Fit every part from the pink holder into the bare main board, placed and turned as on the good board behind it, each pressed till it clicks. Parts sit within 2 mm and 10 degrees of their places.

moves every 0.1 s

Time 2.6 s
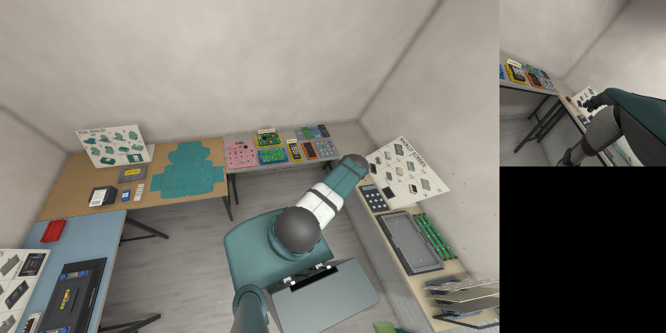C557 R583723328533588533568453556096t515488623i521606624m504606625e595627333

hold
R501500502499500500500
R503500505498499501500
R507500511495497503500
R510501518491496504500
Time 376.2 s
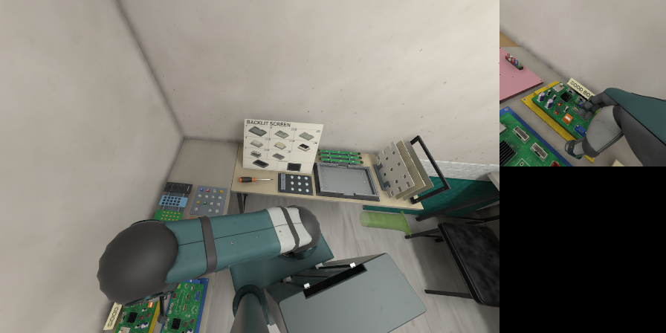C557 R409700232501598478400500498048t515516625i524577625m506581625e465566256

R456499472505490502500t500509500i500488500m500488500
R463499476504492502500t500509500i500494500m500488500
R473499482503494502500t500510500i500494500m500490500
R483500488502496502500t500504500m500495500
R491499494t500504500m500497500
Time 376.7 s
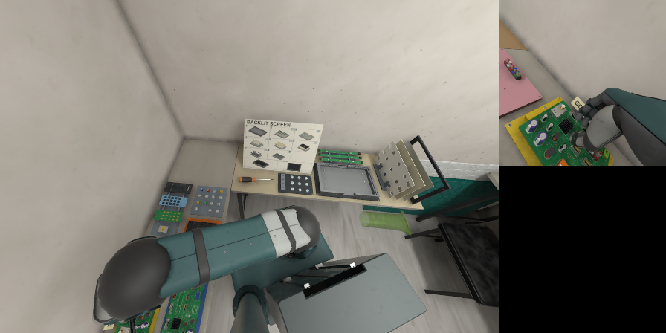C557 R392699222501599485401498485022t515528625i524565626m506565625e462573252

R497500498t500503499i500497499m500498499
Rt501510497i499495498m500495498
R501500500500500500500t500503499i500498500m500499500
Rt501507498i499497499m500497499
Rt501509497i499496499m500496499
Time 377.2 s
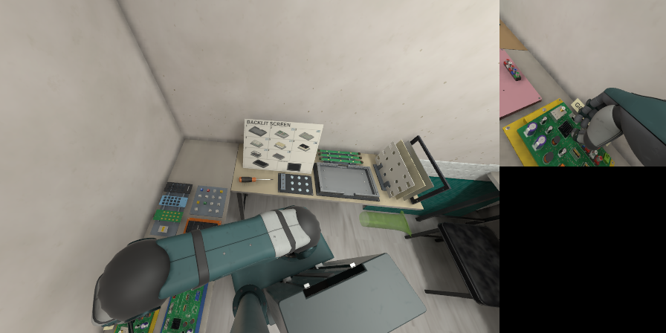C557 R391699220500599486401498484011t516535623i524560625m506561624e462573252

Rt499496502i500503501m500502501 B498500504
Rt499493502 B491500516
B481499533
R501500497 B472499550
B466498560
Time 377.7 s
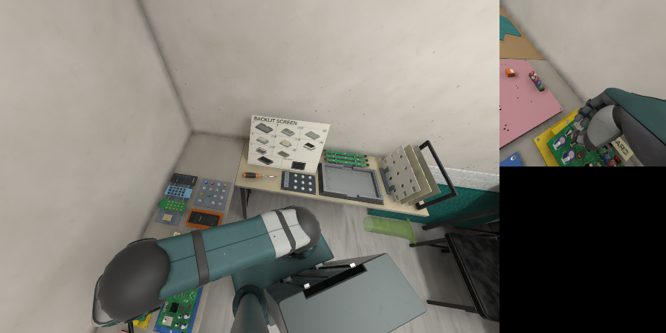C557 R391699220500599486401498484017t515531624i524563626m506563625e462573252

B463498566
R500499500 B463498567
B465498562
B470498553
B478499539
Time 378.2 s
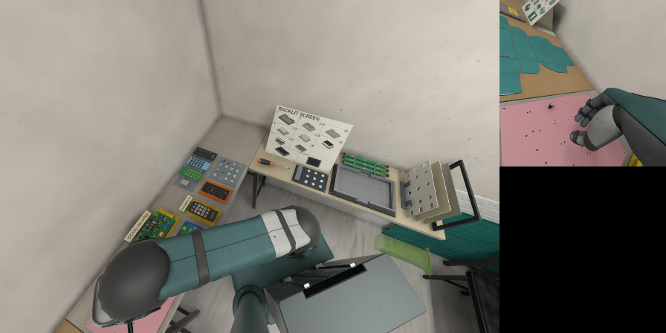C557 R391699220500599486401498484017t515531624i524563626m506563625e462573252

B488500520
R500500503
R500500503
hold
hold
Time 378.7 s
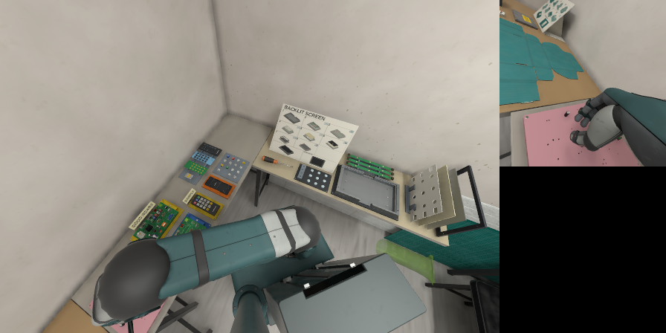C557 R391699221500599486401498484017t515531624i524563626m506563625e462573252

hold
hold
R496500497
R491500493500499500500
R483500487
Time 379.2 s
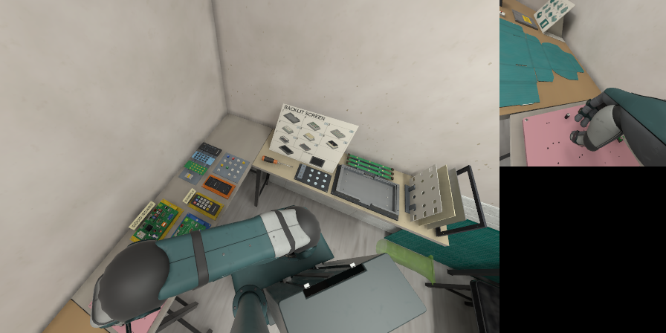C557 R389699219500599486401498483017t515531624i524563626m506563625e461574251

R478502483500498500500
R479507483
R484512487500499501500
R491515493500499501500
R497517497
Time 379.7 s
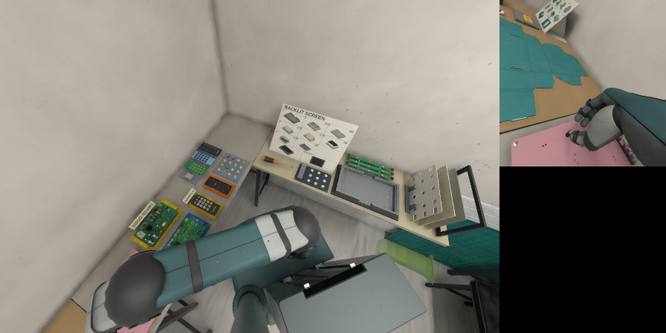C557 R380704212501599486402498481017t515531624i524563626m506563625e458584248

R500514500
R501510500
R500505500
hold
hold
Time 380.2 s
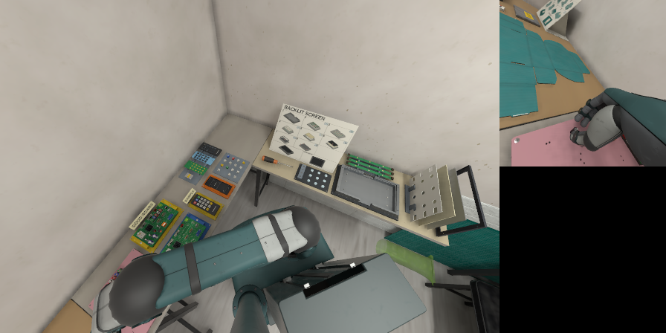C557 R380709212500599486402498481017t515531624i524563626m506563625e457588248

hold
R501504501
R501508501
R500509501
R500507500
R500505500
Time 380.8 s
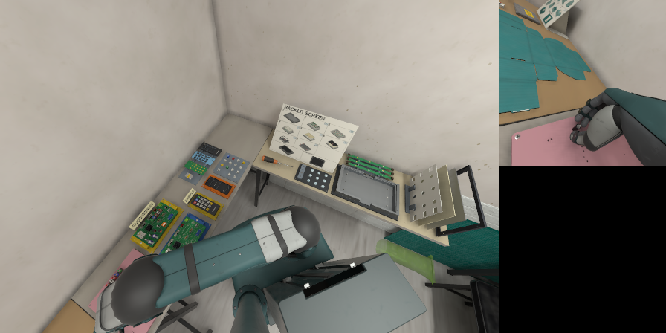C557 R380712212500599486402498481017t515531624i524563626m506563625e456590248

R500503500
hold
hold
hold
Rt500504500i500494500m500495500
hold
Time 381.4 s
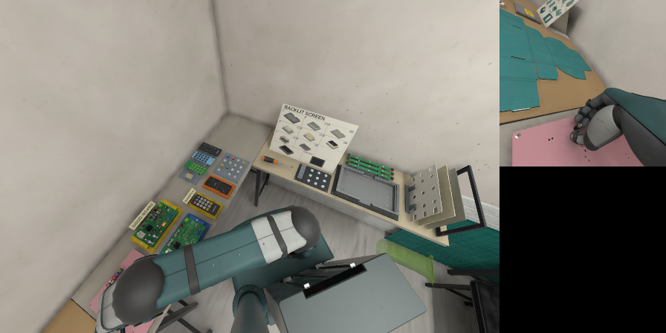C557 R380713212500599486402497481014t515532624i524561626m506561625e456591248

Ri500493500m500495500
Rt500504501i500493500m500495500
Ri500493500m500495500
Rt500504500m500495500
Rt500502499m500499499
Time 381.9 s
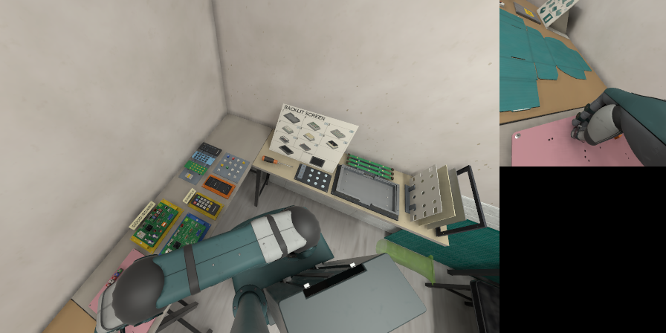C557 R380713212500599486402497481003t515536625i524552626m507555626e456591248

Rt500506497i499496498m500498498
Rt501508497i499496498m500497498
Rt501507498
Rt501505499i499498499
hold
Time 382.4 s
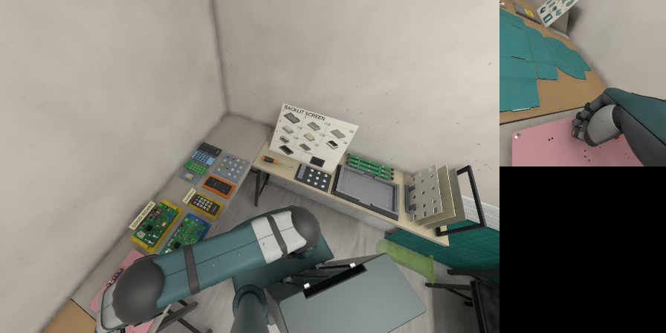C557 R380713212500599486402497481001t515537624i524552626m507555625e456591247

hold
R500499500
R500497500
R501496500
R501492500
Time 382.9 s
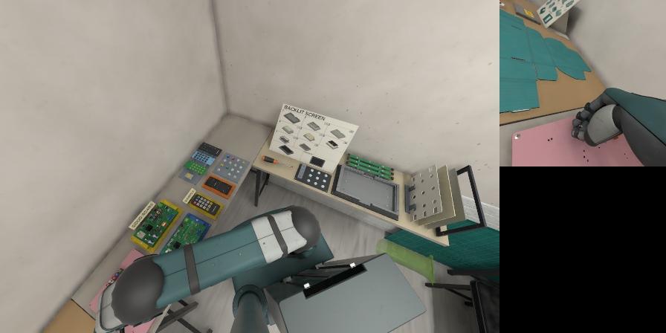C557 R380712212500599486402498481001t515537624i524552626m507555625e456590248

R500488500
R500482501
R500475503500501500500
R500475509500502500500
R501481519500503500500
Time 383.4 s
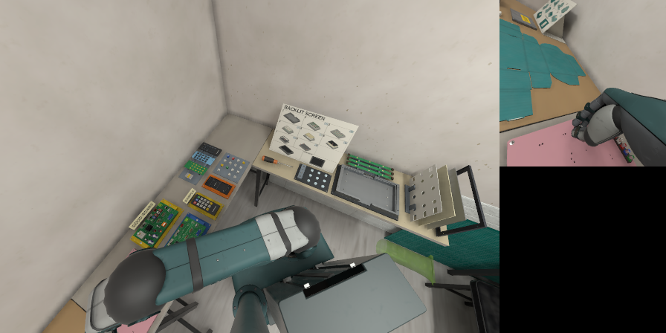C557 R380701215500599486402497482001t515537624i524552626m507555625e458582249

R502490530500505500500
R503496540500506500500
R504499544500507500500
R505500541500507499500
R504500532500505499500
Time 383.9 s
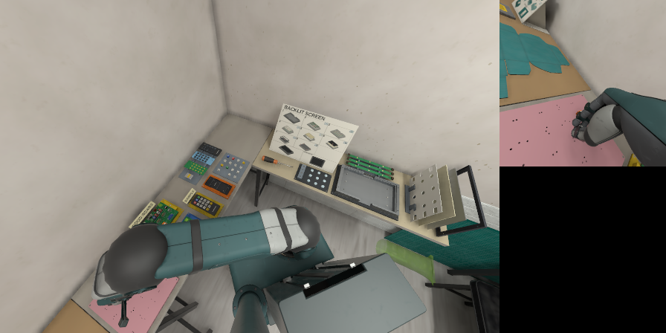C557 R382699234498599486400498494001t515537624i524552626m507555625e459575258

R503500522500503500500
R502500513500502500500
hold
hold
R500500501
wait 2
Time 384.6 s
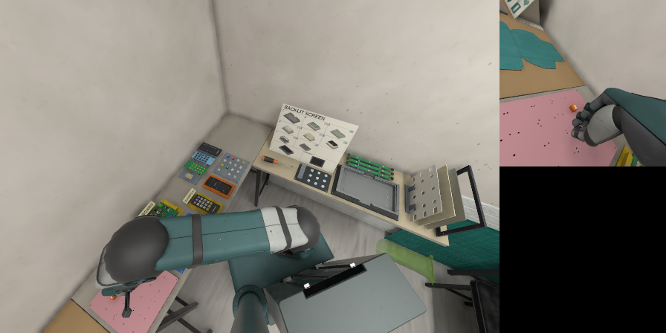C557 R382699239498599486400497497001t515537624i524552626m507555625e458574261

hold
R500500501
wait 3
B504500503
B515500514
B530501528
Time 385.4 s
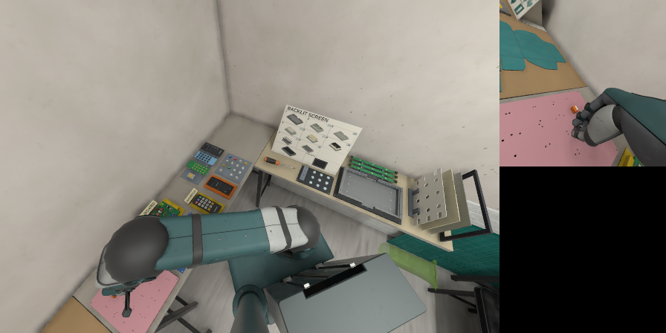C557 R382699240498599486400497497001t515537624i524552626m507555625e459574262

R500500501 B544501539
B553502546
R500500500 B557502552
B556502552
B549502545
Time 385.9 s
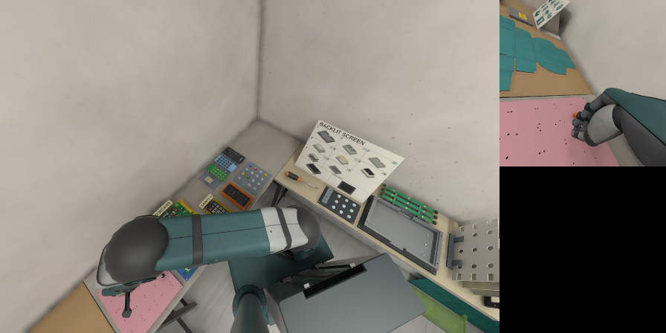C557 R382699239498599486400498497001t515537624i524552626m507555625e459574260

B537501535
B521500520
hold
R500499500
hold
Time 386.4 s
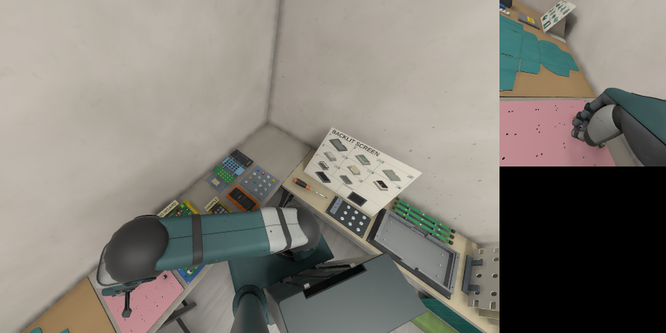C557 R382699239498599486400497497001t515537624i524552626m507555625e458574262

R500500501
hold
hold
hold
hold
hold
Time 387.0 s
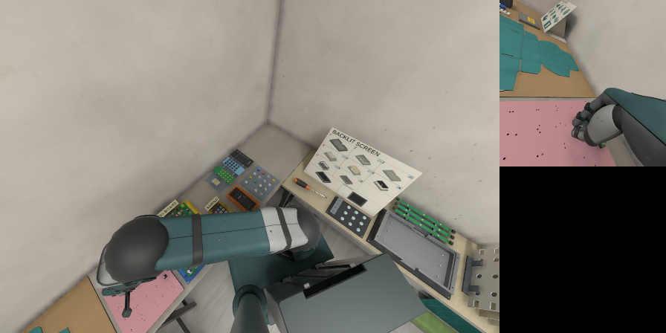C557 R382699239498599486400497497001t515537624i524552626m507555625e458574261

R502500501502498499500
R504500503504495498500
R507499506508491497500
R510499508512486495500
R513499511516481492500
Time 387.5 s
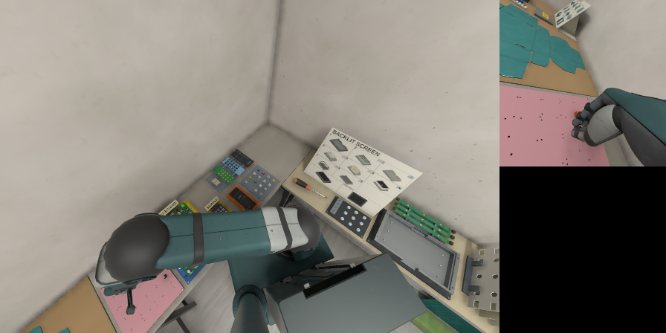C557 R385699242504600497401503484001t515537624i524552626m507555625e459573262

R516500514518476490500
R519500516518473490500
R520500516517471489500t500506499m499496498
R520500516516471488500t500507498
R520501517514470488500i500497499m499495498
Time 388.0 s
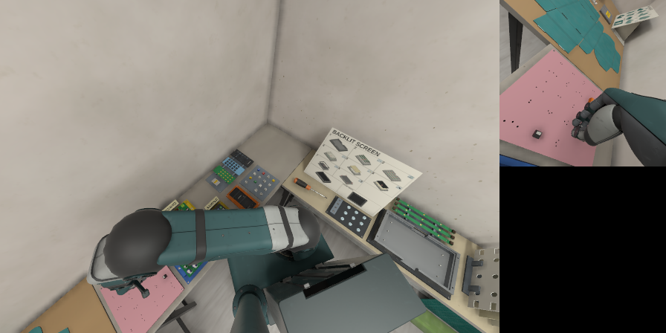C557 R396699251514593533423532444001t515537624i524552626m506555625e460570263

R521501517512469487500
R522501517511469487500
R522501516509469487500
R522501516507468486500
R523500515506468486500
